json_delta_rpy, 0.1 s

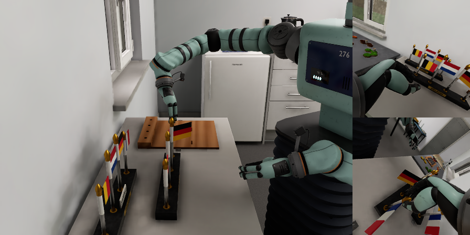R 458 -325 166, -1 -2 -100, 21 98 -2, 10, tips 13 28 104, 20 50 105, 5 50 104. L 389 28 145, 26 -87 -42, -96 -29 0, 13, tips 13 -27 104, 18 -52 105, 4 -52 105. Base. Camera 841 601 589, -37 -85 -38, -92 40 -1

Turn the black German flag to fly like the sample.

{"right": {"position": {"x": 0.6, "y": 0.8, "z": 0.5}, "rotation": {"roll": -1.3, "pitch": 0.7, "yaw": -0.2}, "grip": 0.00, "index": {"index_x": 0.1, "index_y": -1.3, "index_z": -0.4}}}
